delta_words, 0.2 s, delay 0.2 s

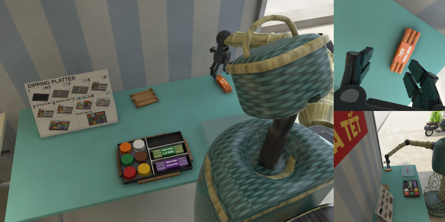R 273 1110 1304, -1 100 0, 89 1 45, 75. Base. Camera 2039, -2 74 67, 100 3 0

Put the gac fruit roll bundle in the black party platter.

R right 29 down 48 away 45 cw 8 B500500500
